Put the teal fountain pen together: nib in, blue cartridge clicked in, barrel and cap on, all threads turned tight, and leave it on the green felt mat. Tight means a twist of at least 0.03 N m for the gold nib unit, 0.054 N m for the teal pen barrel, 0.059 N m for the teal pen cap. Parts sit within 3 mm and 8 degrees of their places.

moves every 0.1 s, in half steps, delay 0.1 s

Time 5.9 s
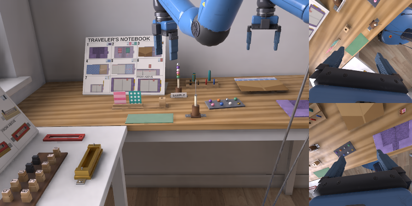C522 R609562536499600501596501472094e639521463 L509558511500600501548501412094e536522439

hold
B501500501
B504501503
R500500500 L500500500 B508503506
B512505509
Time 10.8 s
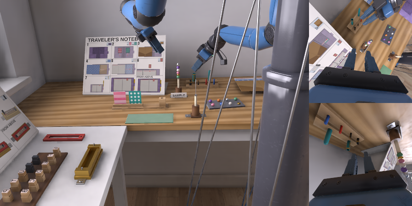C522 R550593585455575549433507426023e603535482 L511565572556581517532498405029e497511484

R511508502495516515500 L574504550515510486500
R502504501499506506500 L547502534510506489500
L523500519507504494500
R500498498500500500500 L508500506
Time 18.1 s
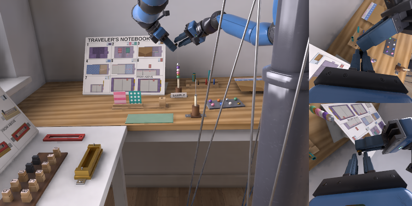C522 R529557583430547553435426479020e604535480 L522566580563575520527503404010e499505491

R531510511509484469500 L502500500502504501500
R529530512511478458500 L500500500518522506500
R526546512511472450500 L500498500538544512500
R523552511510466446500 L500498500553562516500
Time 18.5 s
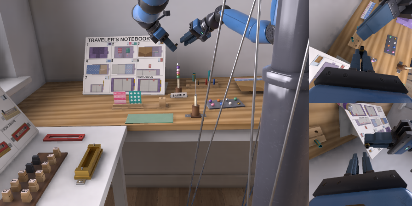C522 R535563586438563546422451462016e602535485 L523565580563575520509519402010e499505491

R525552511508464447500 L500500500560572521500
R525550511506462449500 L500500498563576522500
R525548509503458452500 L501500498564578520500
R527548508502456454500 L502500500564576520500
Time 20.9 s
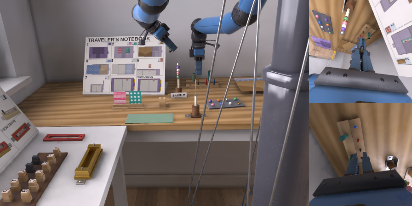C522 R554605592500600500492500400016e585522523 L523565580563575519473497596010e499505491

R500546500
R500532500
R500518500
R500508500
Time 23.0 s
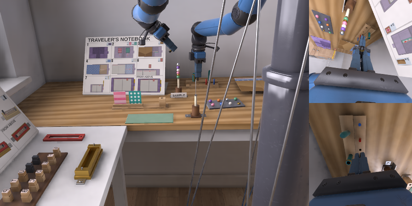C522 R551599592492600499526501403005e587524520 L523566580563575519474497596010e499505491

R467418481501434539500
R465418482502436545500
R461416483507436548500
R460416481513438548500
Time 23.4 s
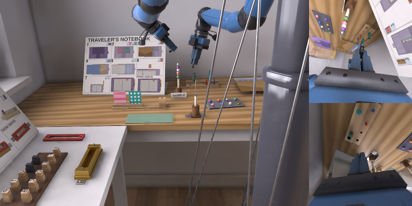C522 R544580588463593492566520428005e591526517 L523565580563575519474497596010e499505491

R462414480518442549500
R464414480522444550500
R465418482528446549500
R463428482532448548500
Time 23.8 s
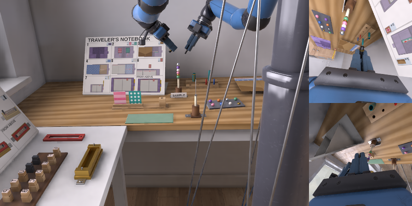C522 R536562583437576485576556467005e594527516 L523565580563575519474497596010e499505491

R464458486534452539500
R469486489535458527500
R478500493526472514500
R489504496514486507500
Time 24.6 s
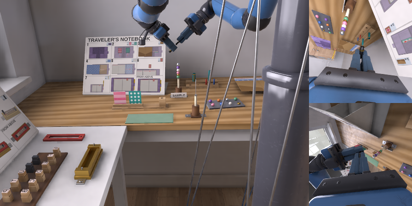C522 R528557581427566481565575509005e593527516 L523566580563575519473497596010e499505491

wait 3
R500502498
R498504499502500500500
R495506497
R493506497
R493506497
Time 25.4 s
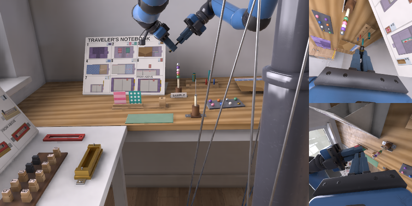C522 R527558581427566481565575510005e593527515 L523565580563575519473497596010e499505491

R493506497
R493506497
R493506497
R493506497
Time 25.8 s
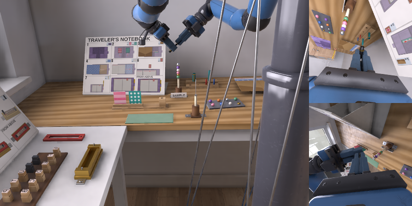C522 R526560580427566482565575510005e593527515 L523566580563575519474497596010e499505491

R493506497
R493504497
R493504497
R495504497
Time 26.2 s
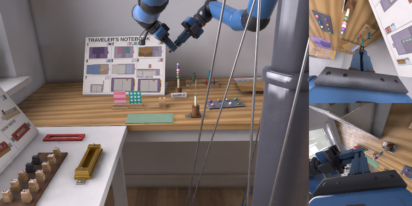C522 R524561580427566482565575510005e592527515 L523566580563575519474497596010e499505491

hold
hold
R500500498468532493500
R500500498433562485500
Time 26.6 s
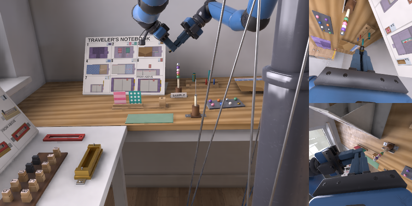C522 R524561580427566482567574496005e592528514 L523566580563575519474497596010e499505491

R500500500422570482500
R498500500421570480500
R498500500423572479500
R498500500423572479500
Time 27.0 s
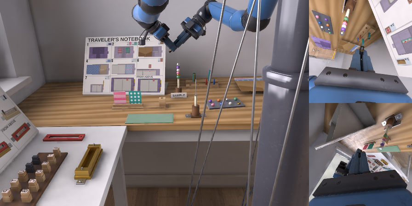C522 R524561580427566483548532418005e592528514 L523566580563575519474497596010e499505491

R498500499422572482500
R500500500422572482500
R500500500422572482500
R500500500423570479500
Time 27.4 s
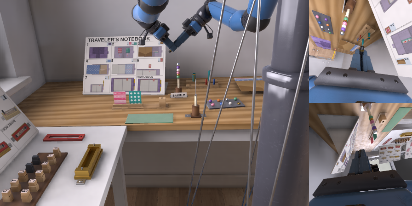C522 R524561580427567483496472404005e592528514 L523566580563575519474497596010e499505491

R498500500423570479500
R498500500422572482500
R500502500424572481500
R500502500423572479500
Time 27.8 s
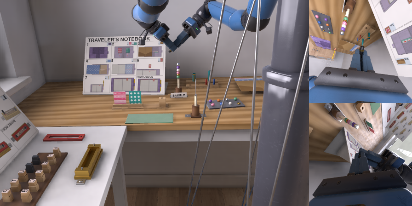C522 R524561580428567483452433443005e592527515 L523566580563575519473497596010e499505491

R500500500421572480500
R500500500424572481500
R500502500424572481500
R500502500421572480500
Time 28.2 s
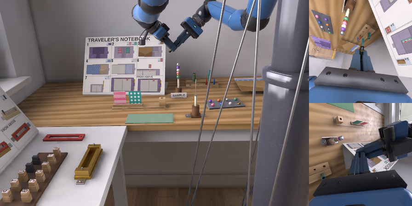C522 R524561580428567482430431521005e592527515 L523566580563575519473497596010e499505491

R500500500421572480500
R500500498423572479500
R500500498424572481500
R500500498424572481500
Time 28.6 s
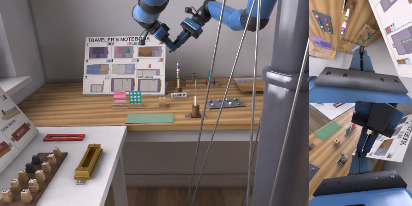C522 R524561580428567481454474585005e592527515 L523566580563575519473497596010e499505491

R500502498421572480500
R500502498421570480500
R500500498422572482500
R500500498421572480500
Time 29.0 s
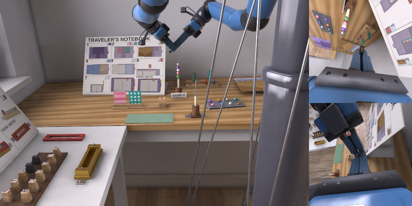C522 R524561580427566481507535593005e592527515 L523566580563575519474498596010e499505491

R500500498421570480500
R500500498428566482510
R500500498456542488509
hold
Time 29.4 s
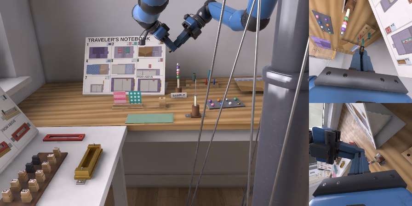C522 R524561580427566482549569554005e592527515 L523566580563575519474497596010e499505491

hold
hold
hold
R500498500505494503500
R500498500533470509500
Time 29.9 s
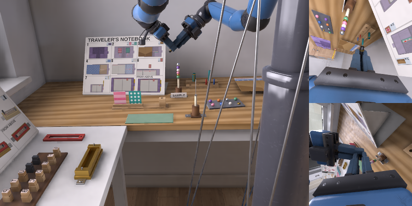C522 R524561580427566481547569555014e592527515 L523565580563575519473497596010e499505491

R500500500563442516500
R500500500576430519500
R500498502579430520500
R500498500579428520500
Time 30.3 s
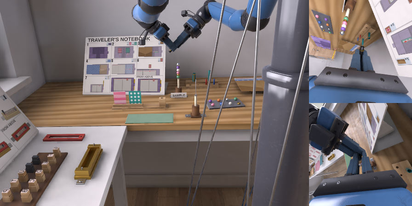C522 R524561580427566481509536593014e592527515 L523566580563575519473497596010e499505491

R502500500578428518500
R502498500579428520500
R500498500579428520500
R500500500579428520500
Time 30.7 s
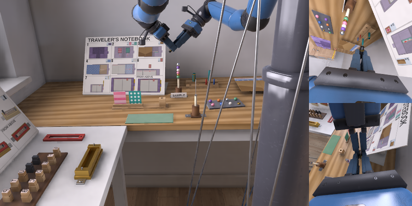C522 R524561580428567482450468581014e592527515 L523566580563575519473497596010e499505491

R500500500577430521500
R500498500577430521500
R500498500579428520500
R502498500579428520500
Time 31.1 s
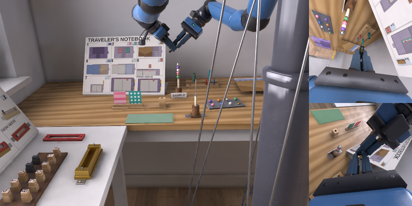C522 R524561580427566482431431524014e592527515 L523566580563575519473497596010e499505491

R502500500578428518500
R500500498578428518500
R500498498579428520500
R500498500579428520500
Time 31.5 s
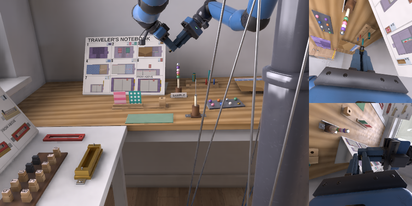C522 R524561580427566482457436437014e592527515 L523566580563575519473497596010e499505491

R500500500578428518500
R500500500578428518500
R500500500577428521500
R500498500577428521500
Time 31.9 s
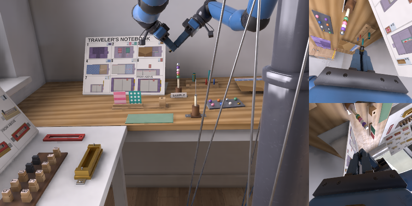C522 R524561580428567482504478403014e592527515 L523566580563575519473497596010e499505491

R500498500579430520500
R500500498579430520500
R501500498578428518500
R500500500578428518500
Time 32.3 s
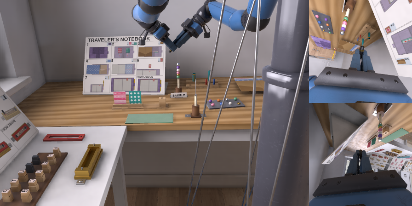C522 R524561580427566482558544431014e592527515 L523566580563575519473497596010e499505491

R500498500579428520500
R500500500579428520500
R500500500572434518486
R500498500544460512500
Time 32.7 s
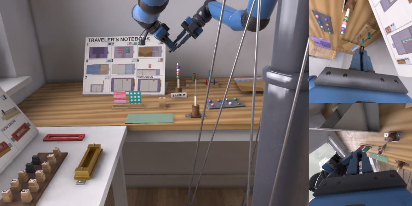C522 R524561580428566482568573495014e592527515 L523566580563575519473497596010e499505491

R500498498515486505500
hold
hold
R502500500
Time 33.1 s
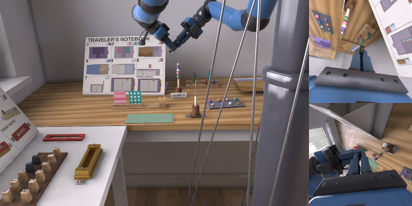C522 R524561580427566482565575513005e592527515 L523566580563575519473497596010e499505491

hold
hold
hold
R500500500467530491500
R500498500434562483500
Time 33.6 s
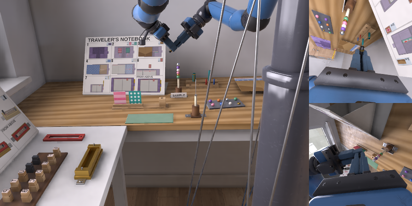C522 R524561580427566482568574498005e592527515 L523566580563575519473497596010e499505491

R500498500423572479500
R500500500421572480500
R500500500422570482500
R502500500424570481500
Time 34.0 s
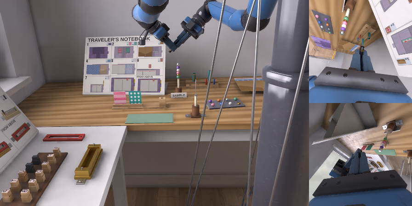C522 R524561580427566482555540426005e592527515 L523566580563575519473497596010e499505491

R502500500421572480500
R500500500421572480500
R500498500421572480500
R500498500421572480500
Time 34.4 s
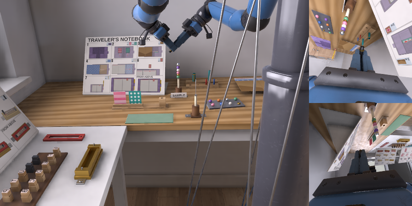C522 R524561580427566482513487402005e592527515 L523566580563575519473497596010e499505491

R500500500421572480500
R502500500421572480500
R502500500423572479500
R502498500423572479500
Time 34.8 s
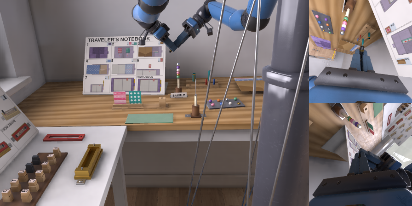C522 R524561580428567482453433442005e592527515 L523566580563575519474497596010e500505491

R500498500422572482500
R500498500422572482500
R502500500421572480500
R502500500421572480500
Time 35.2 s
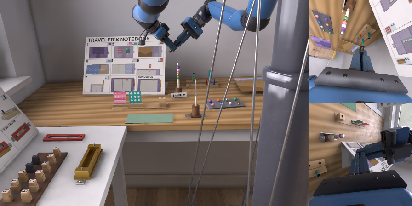C522 R524561580428567482431428510005e592527515 L523565580563575519474497596010e499505491

R500500500421572480500
R500498500424572481500
R502498500424572481500
R502498500421572480500
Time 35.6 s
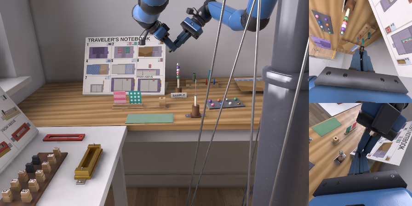C522 R524561580427567482449466579005e592527515 L523566580563575519473497596010e499505491

R502498500421572480500
R500498500421572480500
R500500500421572480500
R500498500424572481500
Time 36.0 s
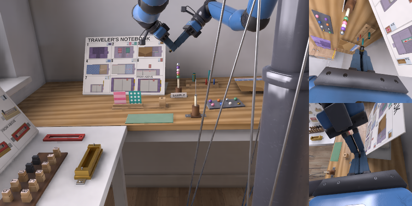C522 R524561580428567481507534594005e592527515 L523565580563575519473497596010e499505491

R502498500424572481500
R502498500428568482510
R502498500454542488509
hold
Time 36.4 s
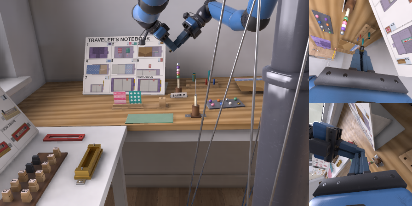C522 R524561580427566482549568554005e592527515 L523565580563575519474497596010e499505491

hold
R500500500506496501500
R500500498533470509500
R500500498563442516500
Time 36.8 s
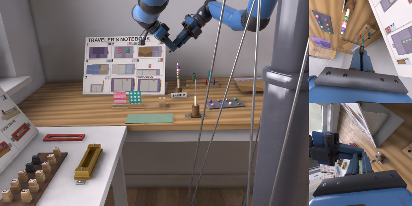C522 R524561580427567482546566559014e592527515 L523566580563575519473497596010e499505491

R500500500576430519500
R500500500576428519500
R500498500576428519500
R500498500579428520500
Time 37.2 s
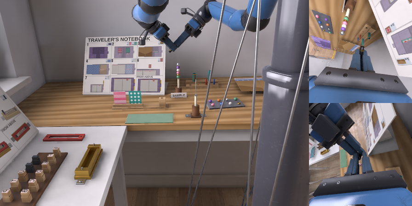C522 R524561580428567482496522597014e592527515 L523566580563575519473497596010e499505491

R500500498579428520500
R500500498576430519500
R500498500576430519500
R500498500579428520500
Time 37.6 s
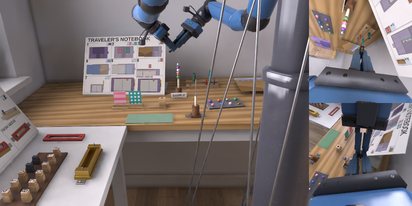C522 R524561580428567482443456569014e592527515 L523565580563575519473497596010e499505491

R502500500579428520500
R502500500576428519500
R500500500576428519500
R500500500572434518500
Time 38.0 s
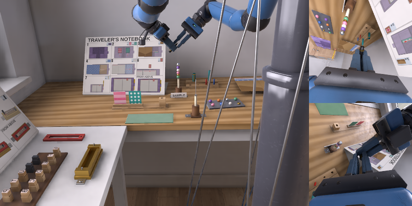C522 R524561580428567482433426495014e592527515 L523566580563575519473497596010e499505491

R500500498544460512500
R500498498515486505500
hold
R500500500500500500486
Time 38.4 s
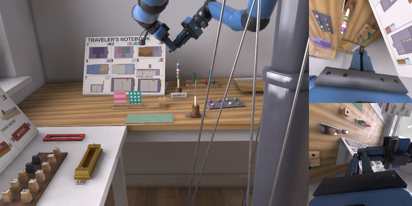C522 R524561580427566482441426468014e592527515 L523566580563575519473497596010e499505491

R500500500
hold
hold
R500500500493506497500
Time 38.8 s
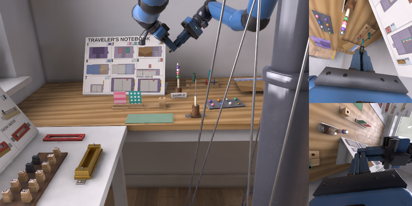C522 R524561580427566482441426468005e592527515 L523566580563575519473497596010e499505491

R500500500467530491500
R500500500441556485500
R502500500428566482500
R502498500426568481500
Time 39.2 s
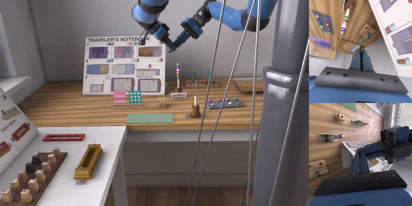C522 R524561580427566482432428510005e592527515 L523566580563575519474497596010e499505491

R500498500426570481500
R500500500426570481500
R500500498424570481500
R500498500424570481500
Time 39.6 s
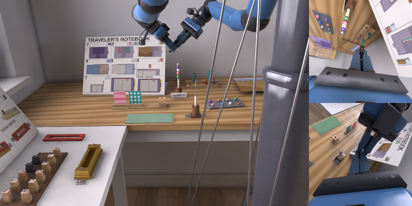C522 R524561580428567482448464577006e592527515 L523566580563575519474498596010e499505491

R500498500426570483500
R500500500430564484510
R502500500456540490508
R500498500485514495500
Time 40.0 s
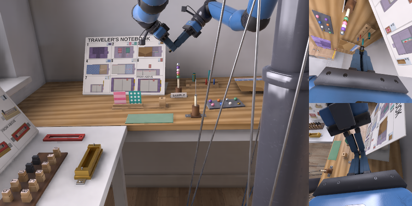C522 R524561580427566482491517598007e592527515 L523565580563575519473498596010e499505491

hold
R500500498
hold
hold
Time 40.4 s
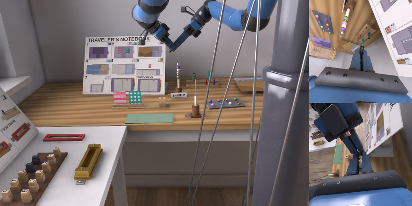C522 R524561580428567482494520598014e592527515 L523566580563575519473497596010e499505491

hold
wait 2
R515488503519484504506
R530482505539468507500
R540492505550462505500
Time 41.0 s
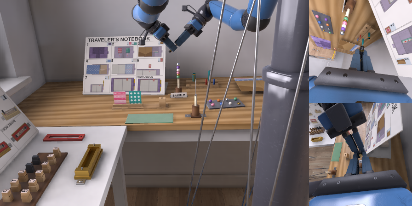C522 R529559581428568484478500598014e593528514 L523566580563575519473497596010e499505491

R548508505560462500500 L502498500498496500500
R552526502565466495500 L502498500482476494500
R553540500567470488500 L501500498462456488500
R553544498564470485500 L500500498449438483500
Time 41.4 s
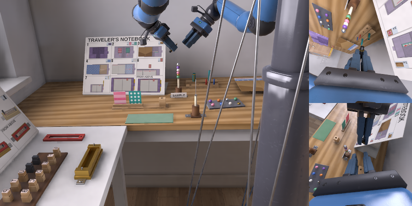C522 R540566581435576502453457577020e598531505 L523565580563575520452518586010e500505491

R553546498563470481500 L500498500440428481500
R555546497562470477500 L500500500438424480500
R555546499560470474500 L500500500436424480500
R555544499556470468500 L500500500435424478500
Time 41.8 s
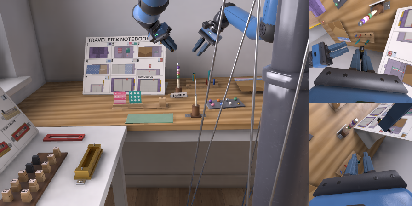C522 R551575581445580522432441544020e601535490 L523566580563575520424553537010e500505491

R555544497555470464500 L500498500437422478500
R555544497553468463500 L500500498436422480500
R555542497550468459500 L500500498436424480500
R555542497549468456500 L500498500437422478500
